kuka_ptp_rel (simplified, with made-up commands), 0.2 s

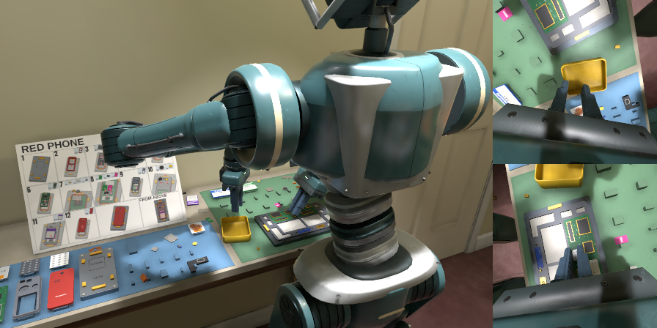R joints 80 33 -126 115 -124 28 7, 319 -32 38, 1 50 -87, 100 -1 1, 10. L joints 65 44 -93 119 64 -81 -51, 345 144 82, 0 0 -100, -79 62 0, 25. Torso joints 473. Base. Camera -518 461 656, 84 -34 -44, -37 -93 0

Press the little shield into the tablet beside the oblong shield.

R: PTP_REL {A1 -0.28, A2 0.25, A3 0.41, A4 0.06, A5 0.57, A6 0.19, A7 -1.51}
R: GRIP(0.0)
L: PTP_REL {A1 0.08, A2 0.05, A3 0.06, A4 0.08, A5 0.11, A6 -0.06, A7 -0.01}
SET_torso({t1 -0.8})
